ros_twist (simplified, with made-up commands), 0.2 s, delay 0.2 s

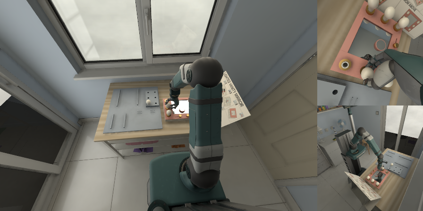R 552 37 841, 21 56 -80, -28 -75 -60, 31, tips 9 24 124, 25 68 125, 6 71 125. Base. Head -5 52. Camera 15 166 1528, 61 -6 -79, -9 -100 0

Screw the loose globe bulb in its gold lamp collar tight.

twist: {linear: {x: 0.000, y: 0.000, z: 0.000}, angular: {x: 0.00, y: 0.01, z: -0.12}}
gripper: {position: 0.015}
thumb: {thumb_x: 0.007, thumb_y: 0.003, thumb_z: -0.001}
index: {index_x: 0.000, index_y: 0.000, index_z: 0.000}
middle: {middle_x: 0.000, middle_y: 0.000, middle_z: 0.000}
cmd_vel: {linear: {x: 0.000, y: 0.000}, angular: {z: 0.00}}
head: {pan: 0.00, tilt: 0.00}
